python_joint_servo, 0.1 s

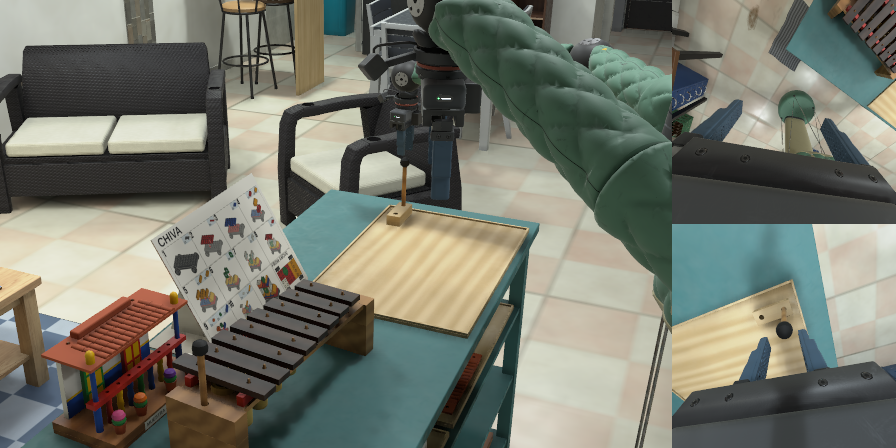R joints 98 84 -111 63 96 -79 5, 611 -998 213, -1 0 -100, -45 -90 1, 40. L joints 119 62 -85 117 -63 110 -120, 589 316 636, 0 0 -100, 0 -100 0, 110. Torso joints 789. Base. Camera 644 1303 1003, 6 -91 -41, -100 -7 0
right.servo_j([1.712, 1.464, -1.934, 1.095, 1.683, -1.379, 0.080])
right.gripper.move(0.040)
left.servo_j([2.079, 1.085, -1.491, 2.036, -1.104, 1.920, -2.097])
left.gripper.move(0.110)
torso.move(0.789)
base.move(0.000, 0.000, 0.000)

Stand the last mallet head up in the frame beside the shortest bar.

right.servo_j([1.685, 1.456, -1.937, 1.083, 1.698, -1.353, 0.074])
